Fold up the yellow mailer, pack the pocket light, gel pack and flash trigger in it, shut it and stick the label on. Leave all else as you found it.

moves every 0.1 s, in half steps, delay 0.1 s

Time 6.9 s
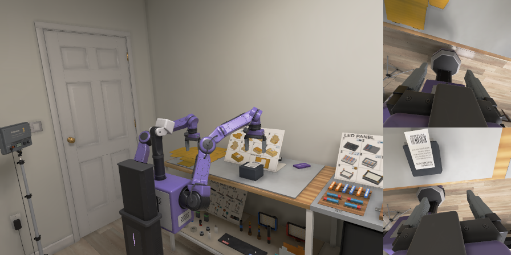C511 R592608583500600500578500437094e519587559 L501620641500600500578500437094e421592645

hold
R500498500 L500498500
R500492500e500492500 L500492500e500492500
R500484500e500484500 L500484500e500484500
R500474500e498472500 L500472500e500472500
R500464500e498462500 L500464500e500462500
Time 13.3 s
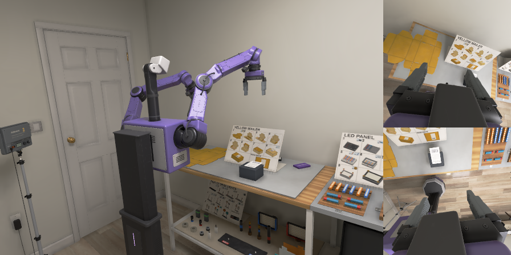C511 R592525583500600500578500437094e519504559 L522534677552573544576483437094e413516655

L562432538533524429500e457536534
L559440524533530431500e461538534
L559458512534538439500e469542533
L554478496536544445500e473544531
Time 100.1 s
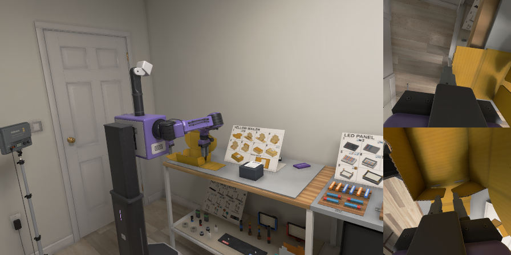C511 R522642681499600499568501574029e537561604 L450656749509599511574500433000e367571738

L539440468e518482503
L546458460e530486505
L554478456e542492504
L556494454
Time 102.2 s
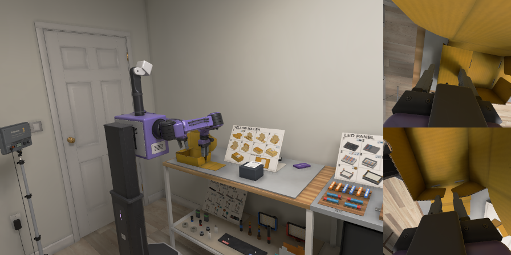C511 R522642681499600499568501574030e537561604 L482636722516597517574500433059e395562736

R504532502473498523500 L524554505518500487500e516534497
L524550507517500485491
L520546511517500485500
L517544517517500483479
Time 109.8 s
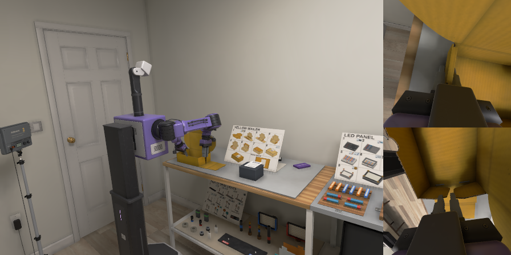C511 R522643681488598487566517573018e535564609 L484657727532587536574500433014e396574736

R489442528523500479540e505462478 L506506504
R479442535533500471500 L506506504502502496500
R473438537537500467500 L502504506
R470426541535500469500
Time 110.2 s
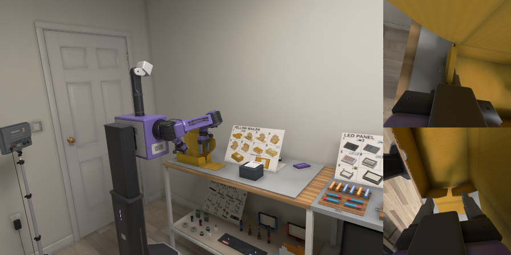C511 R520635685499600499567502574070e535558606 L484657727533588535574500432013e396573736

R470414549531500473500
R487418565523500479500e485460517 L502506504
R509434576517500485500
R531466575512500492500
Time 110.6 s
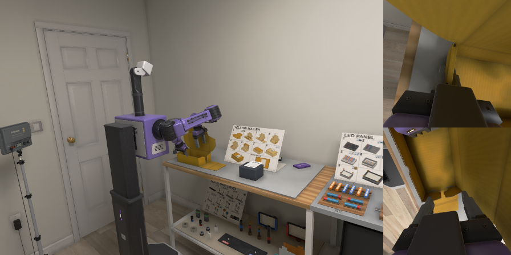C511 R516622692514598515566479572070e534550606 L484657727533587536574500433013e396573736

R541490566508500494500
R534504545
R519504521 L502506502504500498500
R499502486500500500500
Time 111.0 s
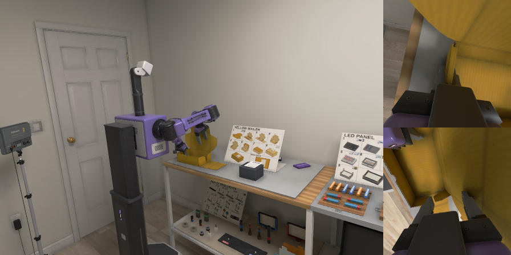C511 R521619702517597519565475571069e531550612 L484657728533588536574500433013e396573736

R484500455496500504500e513496469
R475500433494500506500e518492453
R473502421494502506490e520492443
R488512410504522506500e525496423
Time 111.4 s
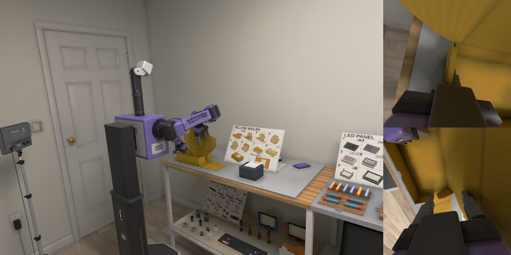C511 R519619696515597517566477572070e533549608 L485657727533588536574500433013e396573736

R508524402514544505484 L500506504
R532528401520564509500
R550528404521574515490
R563528417517578521500
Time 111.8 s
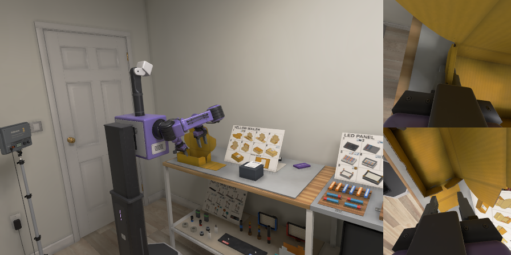C511 R520622681517596521581474553039e537549594 L485657727533588536574500433013e396573736

R571532431511580526490e510526412
R576542443507582528500e507532430
R576554449503582528489
R574566451501582526500
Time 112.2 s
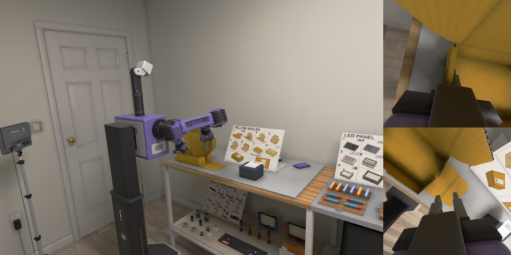C511 R531627669513597521598485511018e539552579 L485657727533588536574500433013e396573736

R572576453499580522491
R570584457499580518500
R568592459497580514491e504530496
R569598461496580512500e504532504
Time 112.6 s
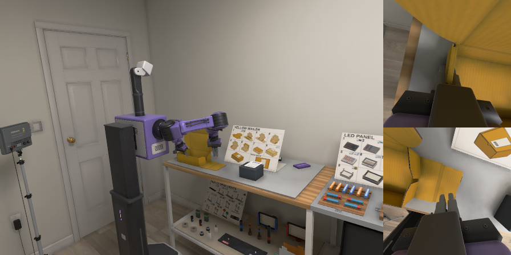C511 R542639662509598516595497468000e539556574 L485657727533588536574500433013e396573736

R565596463496574508500e504532512
R549572474496554506500e502522510
R527540485498530502500e502516508
hold
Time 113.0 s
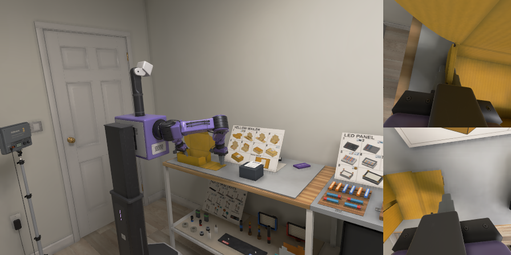C511 R552653656509599511576500435000e540561575 L485657727532588536574500433013e396573736

R502502500
hold
hold
R481488531510500498500
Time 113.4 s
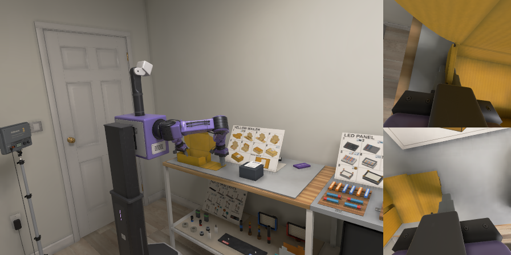C511 R552654656509599511574500433000e540562576 L485657727533588536574500433013e396573736

R460476558522502493500
R441464582532502491500
R434462591536502491500e501496516
R434460593536502491500
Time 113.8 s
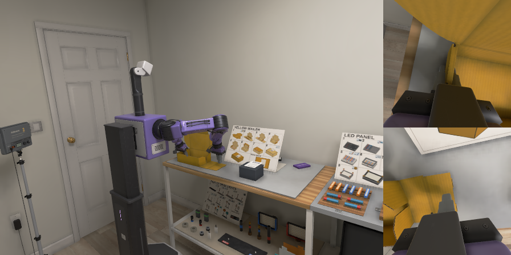C511 R547650664513597521574505433000e540561577 L485657727533588536574500433013e396573736

R434466591536500493500
R439500580526500495500
R445536570
R443548568
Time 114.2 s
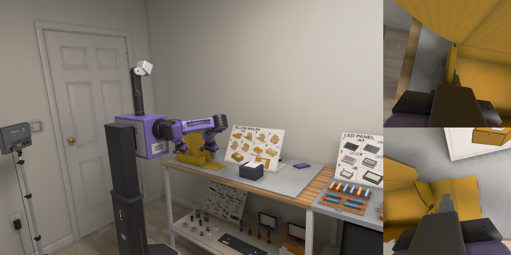C511 R536647679517591538574514434000e540561584 L485657727533588536574500433013e396573736

R437538571e490522590
R437520577e486516589
R443512578e481512585
R461506570e481510573
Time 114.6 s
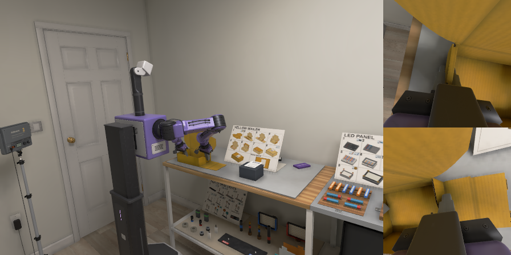C511 R527652689517591538574514434000e539563595 L485657727532588536574500433013e396573736

R476504555
R486500545
R491498530
R498494492
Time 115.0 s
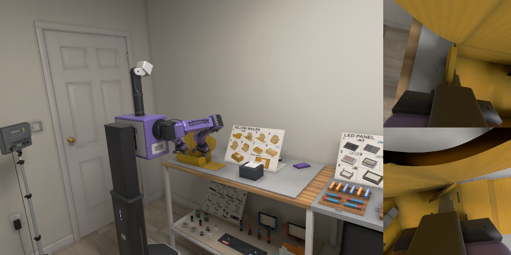C511 R523653698517591538574514434000e536564605 L484657728532588536574500433013e396573736

R510492450
R527488423
R545484416e522492409
R565480411
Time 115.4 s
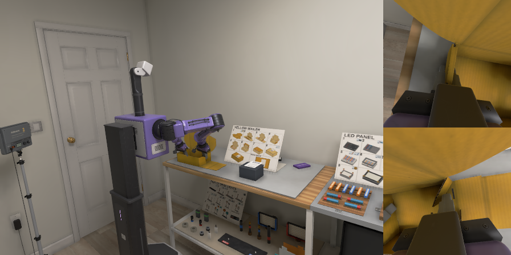C511 R525651691517591539574514434000e538563601 L484657728532588536574500433013e396573736

R578476405498500500500
R584488401488500502500
R582504403478498505500e503496420
R578520409468498507500
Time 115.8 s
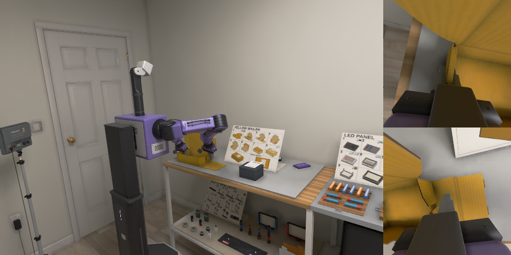C511 R536648676517591537574513434000e540561584 L485657727533588536574500433013e396573736

R579528411464498509500
R579530411462498510500
R575526417464498509500
R554518440472498507500
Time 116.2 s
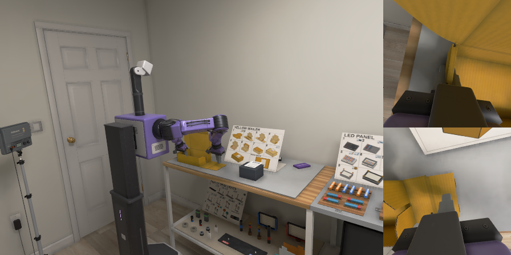C511 R550652661511598518574503433000e540561576 L485657727532588536574500433013e396573736

hold
R512504488
hold
hold
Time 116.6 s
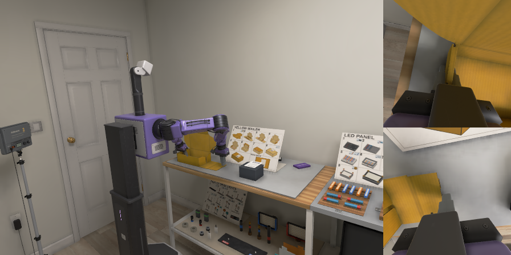C511 R554654656509599511575500433000e540561576 L485657727532588536574500433013e396573736

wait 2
R502518502e500512504
R502532502e500516506
R500538502e502520510
R498530504
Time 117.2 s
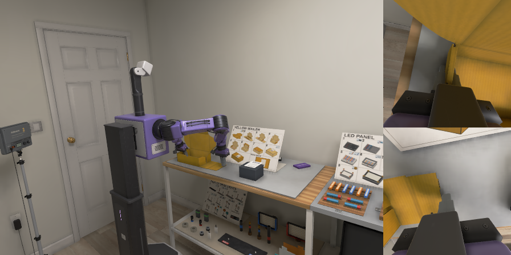C511 R554655656509599510575500433000e540562577 L485657727532588536574500433013e396573736

R488518510
R483508515
R485490515
R488468512
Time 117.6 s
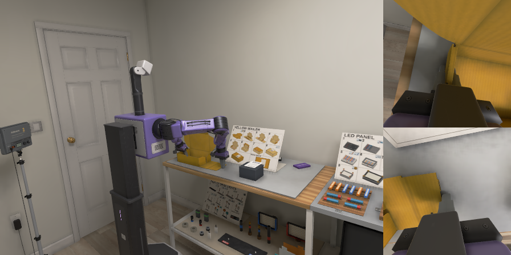C511 R553659657509599510575500433000e540563579 L485657727533588536574500433013e396573736

R486444513
R481428517
R473424525e496470496
R469434529e496474502
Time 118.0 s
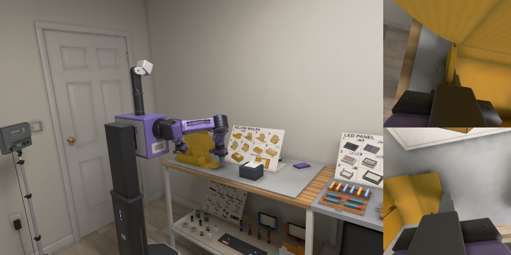C511 R551653658510599510574499433000e540560579 L485657727532588536574500433013e396573736

R487472515e498492498
R508514494e500508492
R529550475e503526484
R537566469
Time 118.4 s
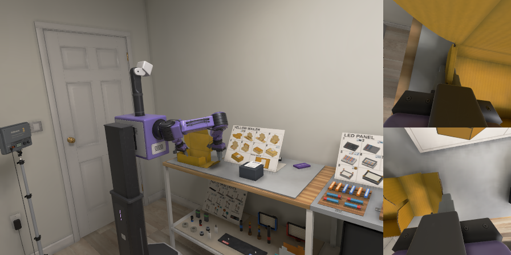C511 R549646661510599510575499433000e540557579 L484657728532588536574500433013e396573736

R529562475
R517554485
R506538496 L502506502
R498524502
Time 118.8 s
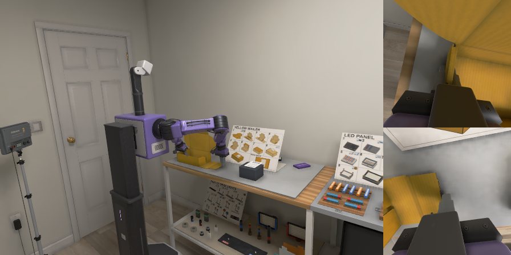C511 R554655656509599510575500433000e540562577 L485657728532588536574500433013e396573736

R490506508
R484488513
R483468517
R481450519
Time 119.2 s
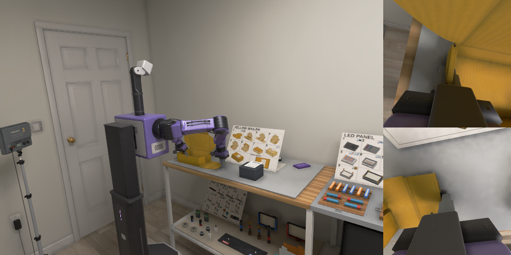C511 R553658657509599510575500433000e540562579 L485657727532588536574500433013e396573736

R475440525e498480500
R463440533e496476512
R454456542e497480526 L500504502
R448478548e498486538
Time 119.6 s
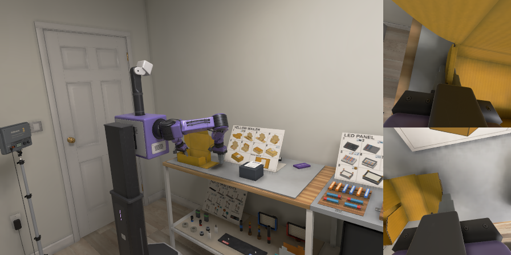C511 R550649660510599510574499433000e540559579 L485657727532588536574501433013e396573736

R446492550e498492544
R444498550e498496544
R446478550
R442450552
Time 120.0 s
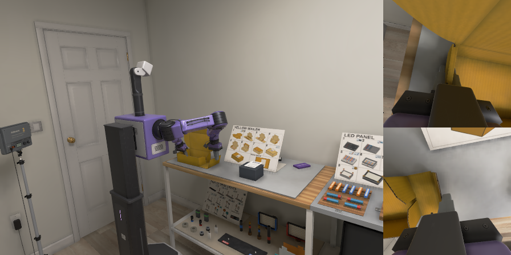C511 R542646667510599510574499433000e540557585 L484657727532588536574500433013e396573736

R434438559
R429442565e484466557
R431458565504502498500e482474561 L502506502
R440474562508502494518e484484555
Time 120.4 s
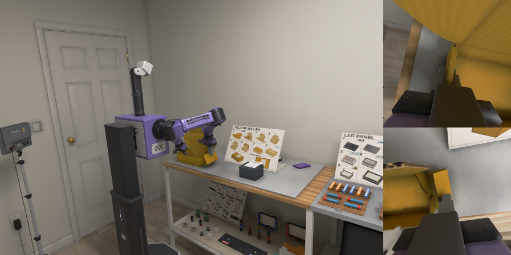C511 R532638675509599510575500433000e538552593 L484657727532587536574500433013e396573736

R452494556512500492500
R462508550514500489540
R475514537512500492540
R489510520506500496513
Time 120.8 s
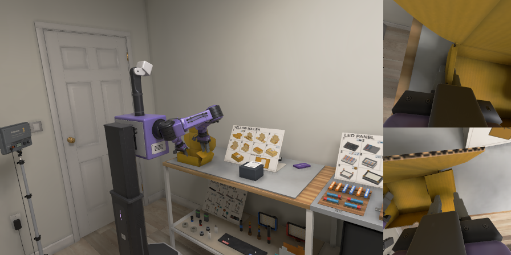C511 R524635685513598515574500433047e536550601 L484657728532588536574500433013e396573736

hold
hold
R502502502
hold
R500502502
